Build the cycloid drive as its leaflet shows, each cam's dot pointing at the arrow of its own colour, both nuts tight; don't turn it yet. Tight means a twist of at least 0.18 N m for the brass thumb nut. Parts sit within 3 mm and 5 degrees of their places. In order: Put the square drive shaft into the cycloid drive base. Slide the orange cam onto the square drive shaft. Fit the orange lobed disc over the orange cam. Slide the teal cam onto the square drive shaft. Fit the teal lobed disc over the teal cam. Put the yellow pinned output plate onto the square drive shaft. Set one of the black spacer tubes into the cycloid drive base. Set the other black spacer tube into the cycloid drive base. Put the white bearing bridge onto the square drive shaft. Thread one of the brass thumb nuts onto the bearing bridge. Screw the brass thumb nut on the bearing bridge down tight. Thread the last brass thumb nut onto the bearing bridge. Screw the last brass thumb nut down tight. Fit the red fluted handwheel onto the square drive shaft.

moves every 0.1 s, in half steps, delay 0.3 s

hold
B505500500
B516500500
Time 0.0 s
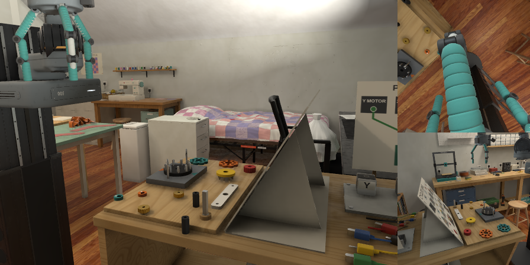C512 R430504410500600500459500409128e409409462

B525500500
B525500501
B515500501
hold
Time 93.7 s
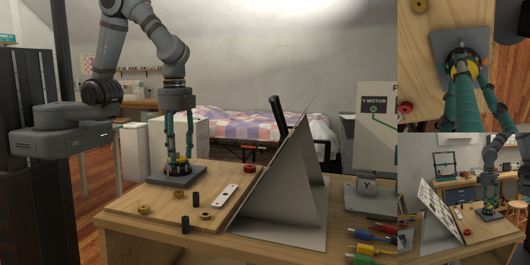C512 R483562468500600500403500477052e443450489

R500508500
R500506500
hold
hold
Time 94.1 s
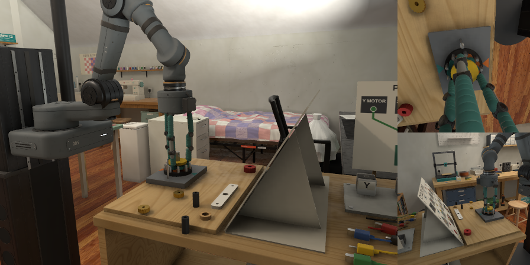C512 R483564468500600500402500478052e444451488

R500502500500500500510
R500502500500500500507
hold
hold
hold
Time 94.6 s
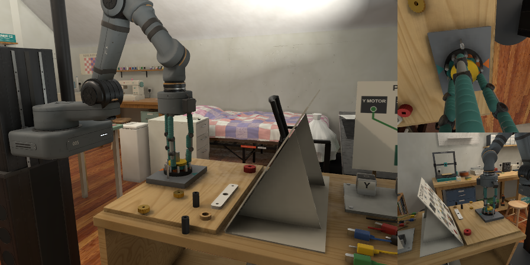C512 R483565468500600500402500478054e444451488

hold
R500490500
R500480500
R500468496
R503458488500498500495
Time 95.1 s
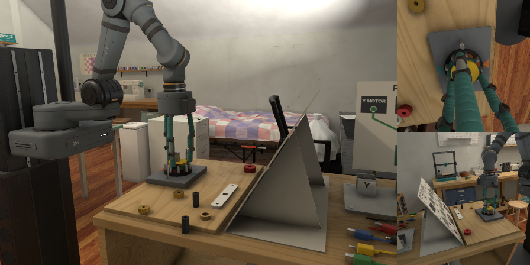C512 R483565468500600500402500478059e444451488

R508456471500494500500
R514464451500488500487
R519484427500484502500
R524502412500480502488
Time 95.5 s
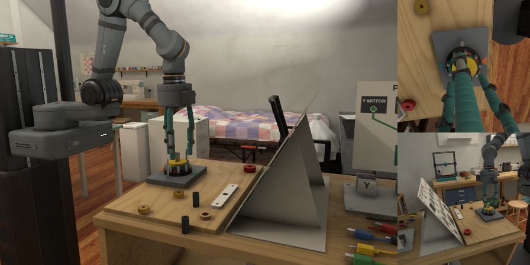C512 R483557466501600499403501477057e440449488

R527516404502478500500
R527524402500478498491
R525528402500478498500
R525528404500478498500
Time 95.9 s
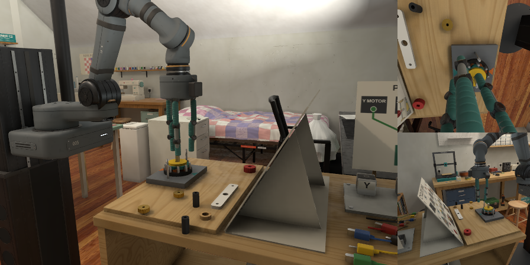C512 R488554449500600499407500464039e446453475

R524528412498480498500
R521524425498482498500
R516516449498488498500
R508510469498492498500
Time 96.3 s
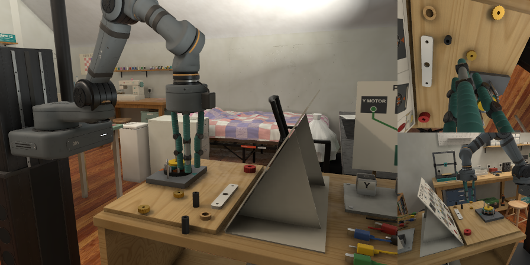C512 R493560428500600501414500449033e453461459

R505504486
R502502496
hold
hold
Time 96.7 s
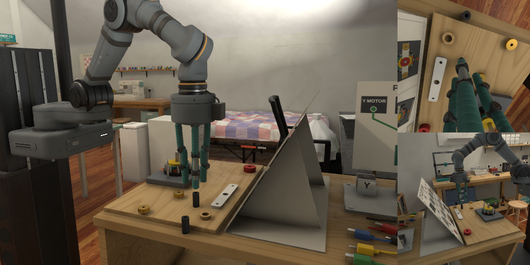C512 R496563418500600500419500442033e455465452

R500504500
R500510500
R500518500
R500524500
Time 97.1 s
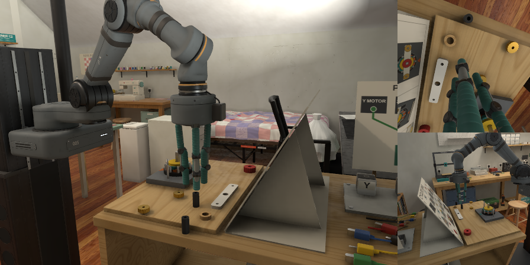C512 R496564417500600500419500442033e455465453

R500526500
R500526500
R500520500
R500512500
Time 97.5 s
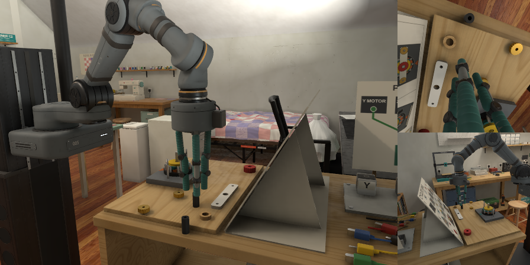C512 R496568418500600500419500442033e457467452

R500506502
hold
R500500500
hold
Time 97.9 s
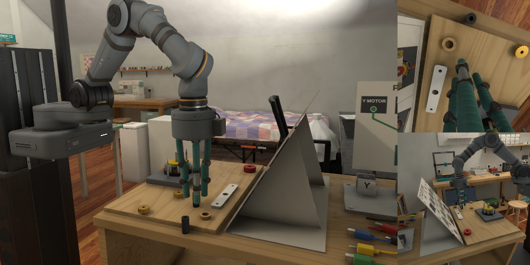C512 R496572418500600500419500442033e458468451

R500500500500500500478
R500500500
hold
hold
hold
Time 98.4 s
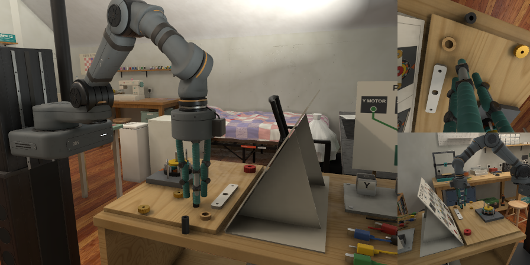C512 R496572418500600500419500442026e458468451

hold
hold
R500500500500500500496
hold
hold
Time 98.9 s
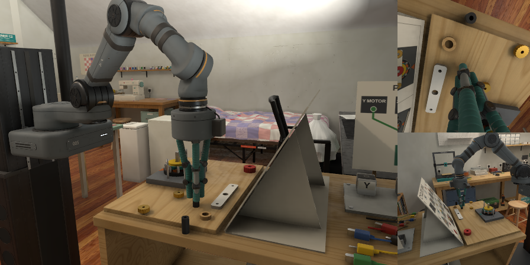C512 R496572418500600500419500442014e458468451

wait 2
R500494502
R500486506
R499476518500496500500
R496468532500492500500
R494462552500490502500
R493456568500488502500
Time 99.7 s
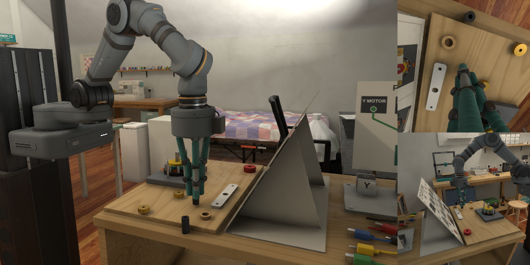C512 R496569419501600500419500441014e457466453

R490454584500484502500
R487456593502482502500
R487462597502480502500
R489468597502480502500
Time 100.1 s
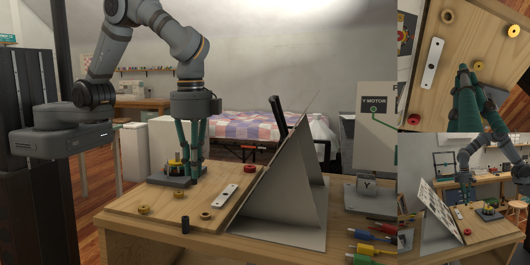C512 R495559434501600499425500433014e452458465

R489476599502480502500
R489486597502482502500
R489494595502482502500
R489498591502482502500e484492555
